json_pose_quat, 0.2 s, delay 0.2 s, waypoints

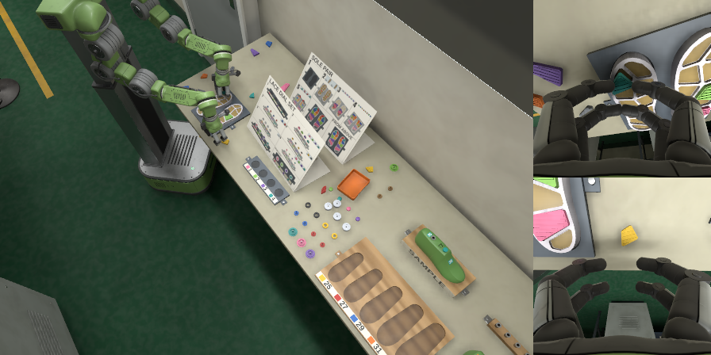R 466 -302 63, -4 -4 -100, 73 -69 0, 36, tips 18 -27 131, 18 26 131, -18 26 130, -18 -26 131. L 427 -30 41, -18 -9 -98, 45 -90 0, 20, tips 18 19 131, 18 -17 131, -18 -6 130, -18 6 130. Base. Camera 996 -1274 1593, -15 46 -88, 98 17 -8
{"right": {"position": [0.466, -0.302, 0.063], "rotation": [0.009, 0.918, 0.396, -0.025], "gripper": 0.036, "thumb": [0.018, -0.027, 0.131], "index": [0.018, 0.026, 0.131], "middle": [-0.018, 0.026, 0.130], "ring": [-0.018, -0.026, 0.131]}, "left": {"position": [0.427, -0.030, 0.041], "rotation": [0.025, 0.968, 0.228, -0.099], "gripper": 0.020, "thumb": [0.018, 0.019, 0.131], "index": [0.018, -0.017, 0.131], "middle": [-0.018, -0.006, 0.130], "ring": [-0.018, 0.006, 0.130]}, "base": [0.000, 0.000, 0.000]}

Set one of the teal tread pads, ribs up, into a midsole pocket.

{"right": {"position": [0.469, -0.299, 0.065], "rotation": [0.012, 0.974, 0.218, -0.053], "thumb": [0.018, -0.026, 0.132], "index": [0.018, 0.025, 0.131], "middle": [-0.018, 0.026, 0.131]}, "left": {"position": [0.427, -0.031, 0.039], "rotation": [0.024, 0.968, 0.229, -0.096], "gripper": 0.006, "thumb": [0.018, 0.016, 0.130], "index": [0.018, -0.013, 0.128], "middle": [-0.018, -0.003, 0.128], "ring": [-0.018, 0.003, 0.129]}}
